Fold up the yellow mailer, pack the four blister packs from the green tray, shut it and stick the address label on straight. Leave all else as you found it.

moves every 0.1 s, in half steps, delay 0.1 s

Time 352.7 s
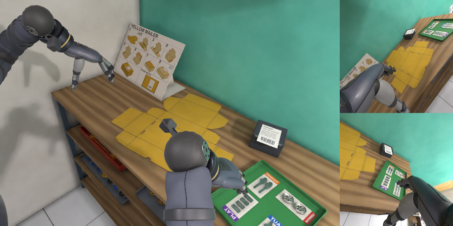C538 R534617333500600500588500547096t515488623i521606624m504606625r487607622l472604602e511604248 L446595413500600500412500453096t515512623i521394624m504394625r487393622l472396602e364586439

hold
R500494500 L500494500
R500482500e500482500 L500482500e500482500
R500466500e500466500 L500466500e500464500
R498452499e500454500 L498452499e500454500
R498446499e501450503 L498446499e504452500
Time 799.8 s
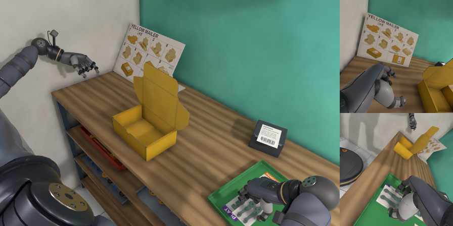C538 R565651346501600500439501579030t515515624i515576625m506545562r490542556l478542551e534619270 L420626486567555450446490416037t515489624i515417626m506456574r490460566l479461560e340625422

R421484572502498501500
R421484572502496501500
R421484572
R421484572500498500500
R421484572500496500500
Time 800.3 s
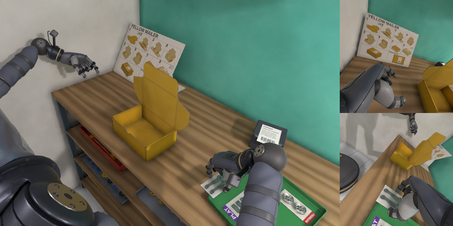C538 R545647364500600500438500578030t515515624i515576625m506545562r490543556l478542551e533623278 L420626486567555450446490416037t515489624i515417626m506456574r490460566l479461560e340625422

R421486572
R422484573502498501500
R422484573502498501500
R422484573502496501500
R422486573
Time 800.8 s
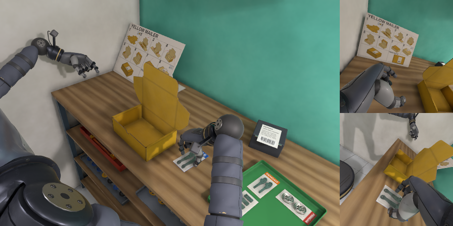C538 R524643384500600500435500576030t515515624i515576625m506545562r490543556l478542551e532627295 L420626486567555450446490416037t515489624i515417626m506456574r490460566l479461560e340625422

R423486576500498500500
R424488577500498500500
R426490578
R427496576502496501500
R426502575
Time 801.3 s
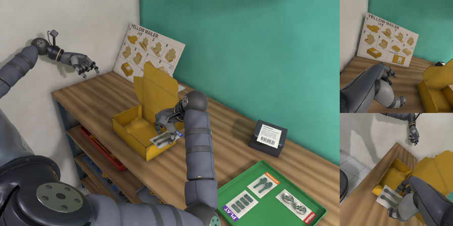C538 R503640405500600499434500575030t515515624i515576625m506545562r490543556l478542551e526627317 L420626486567555450446490416037t515489624i515417626m506456574r490460566l479461560e340625422

R426506578501498498500
R426510578501498498500
R426510578
R441508559502498501500
R472502527
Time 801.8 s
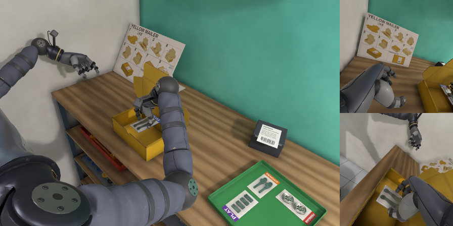C538 R483642426500600499432501573030t515515624i514576625m506545563r490543556l478542551e515625337 L420626486567555450446490416037t515489624i515417626m506456574r490460566l479461560e340625422

hold
hold
R501500498
hold
hold
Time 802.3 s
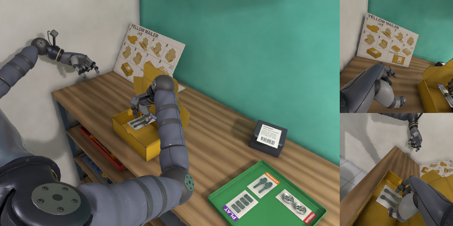C538 R481643427500600500431500573030t515515624i515576625m506545563r490543556l478542551e513624340 L420626485567555450446490416037t515489624i515417626m506456574r490460566l479461560e340625422

R502500501
R502500501
hold
hold
R501532498
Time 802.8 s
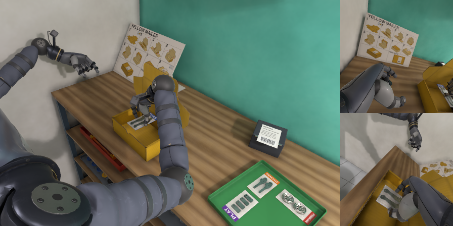C538 R482643428500600500431500573030t515515624i514576625m506545563r490543556l478542551e512624340 L420626486567555450446490416037t515489624i515417626m506456574r490460566l479461560e340625422

R501566498t500515498i502485497r500501500
R502582497
R501576498
R501560498
R500540500
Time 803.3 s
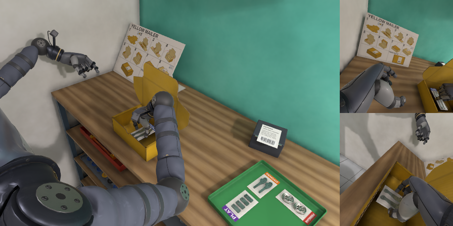C538 R482660427500600500431500573030t515515624i515575625m506545563r490543556l478542551e510630336 L420626486567555450446490416037t515489624i515417626m506456574r490460566l479461560e340625422

R500520500
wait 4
R501500498
R501498498
R501498498
hold
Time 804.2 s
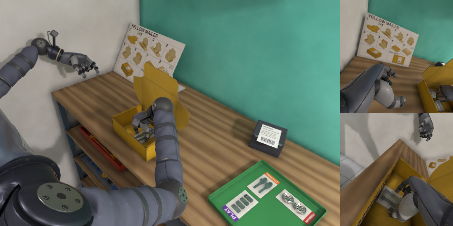C538 R482664427500600500431500573030t514515624i515575625m506545563r490543556l478542551e509632335 L420626486567555450446490416037t515489624i515417626m506456574r490460566l479461560e340625422

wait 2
Rt501508499i501493499
Rt500499500i500499500
Rt500498500i500501500
Rt500497500i500503500
Rt500497500i500504500
Rt500494500i500509500m500499503r500499502l500499501
Rt500496500i500507500m500499506r500496504l501497503
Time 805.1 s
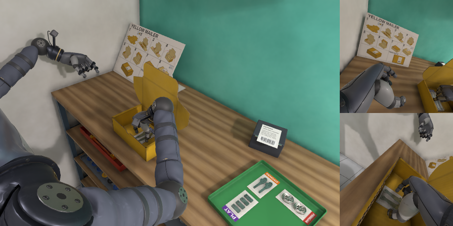C538 R482664427500600500431500573035t515511624i515579625m506545563r490543556l478542551e509632335 L420626486567555450446490416037t515489624i515417626m506456574r490460566l479461560e340625422

Rm500500507r500499505l500499504
Rm500500506r500499503l500499503
Rm500500506r500501505l501500505
hold
Rl501500504
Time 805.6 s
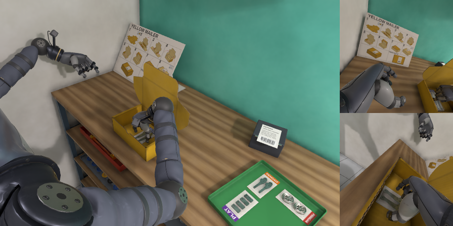C538 R482664427500600500431500573042t515507624i515585625m506544571r490541561l478539556e509632335 L420626486567555450446490416037t515489624i515417626m506456574r490460566l479461560e340625422

Rr500500502
hold
Rr500499501
Rr500499501
R501478498
R501434498
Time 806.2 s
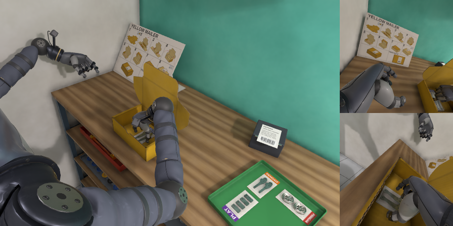C538 R482663427500600500431500573042t515507624i515585625m506544574r490540566l479539559e509632335 L420626486567555450446490416037t515489624i515417626m506456574r490460566l479461560e340625422

R505406496
R509408489501502498500
R526430472
R549460444502502497500
R568480427503502495500
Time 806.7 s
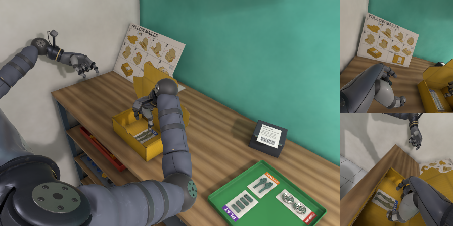C538 R488642421502600502433500574042t515507624i515586625m506544574r490540566l479539559e517626333 L420627486567555450446490416037t515489624i515417626m506456574r490460566l479461560e340625422

R572488421503502495500
R571490422503504495500
R570496424503504495500
R570502424503502495500
R570508424503502495500
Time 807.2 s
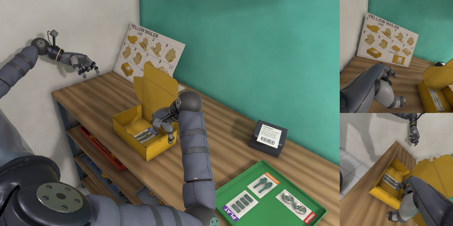C538 R507640400507600506435500576042t515507624i515586625m506544574r490540566l479539559e528628311 L420626486567555450446490416037t515489624i515417626m506456574r490460566l479461560e341625422

R572512425503502495500
R576514430503504495500
R579514435503504495500
R585516441503502495500
R587518445503502495500
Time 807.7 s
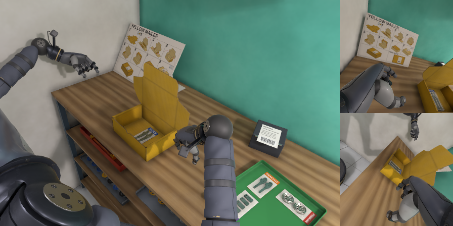C538 R529644382512599510437500577042t515507624i515586625m506544574r490540566l479539559e532626289 L420626486567555450446490416037t515489624i515417626m506456574r490460566l479461560e341625422

R588518448503504495500
R589516446503504495500
R589516446504502493500
R587518445504502493500
R586518447503504495500
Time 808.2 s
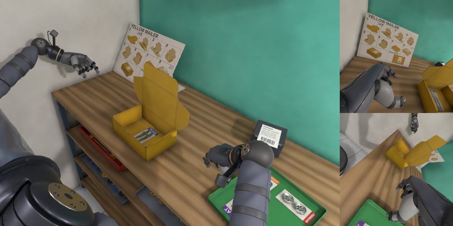C538 R551648369516598513439500579042t515507624i515586625m506544574r490540566l479539559e533623277 L420626485567555450446490416037t515489624i515417626m506456574r490460566l479461560e340625422

R588518448503504495500
R589516446503502495500
R568512456502502494500
R531506480
hold
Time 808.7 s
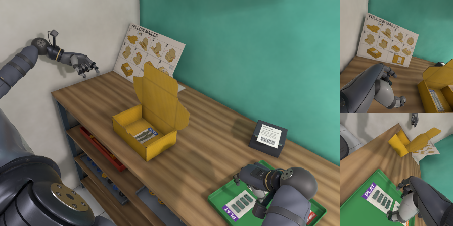C538 R572652356521597515441500581042t515507624i515586625m506544574r490540566l479539559e533620270 L420626485567555450446490416037t515489624i515417626m506456574r490460566l479461560e340625422

R499500502500500500500
hold
hold
R491528496
R484554494
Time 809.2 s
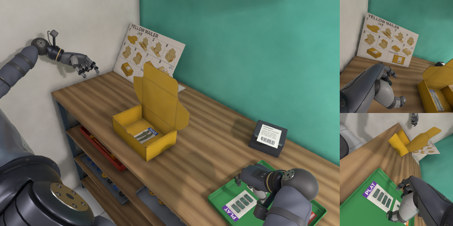C538 R572652356521597516441500581042t515507624i515586625m506544574r490540566l479539559e533620270 L420626485567555450446490416037t515489624i515417626m506456574r490460566l479461560e340625422

R488556497
R496542499
R498524499
hold
hold
